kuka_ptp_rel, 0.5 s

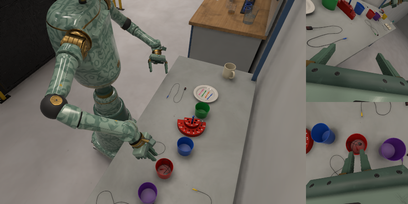R joints -15 86 -15 96 -128 36 24, 404 -566 160, 52 -10 -85, -17 -99 2, 17. L joints 19 41 -47 90 126 -51 129, 392 101 119, 16 -91 -40, -89 -30 34, 110. Torso joints 494. Base. Camera 450 -993 1033, -6 66 -75, 100 7 -2

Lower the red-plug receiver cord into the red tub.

R: PTP_REL {A1 10.10, A2 13.68, A3 -22.94, A4 8.49, A5 -20.59, A6 -15.03, A7 38.90}
L: PTP_REL {A1 -0.03, A2 0.02, A3 0.02, A4 0.14, A5 -0.14, A6 0.07, A7 0.12}
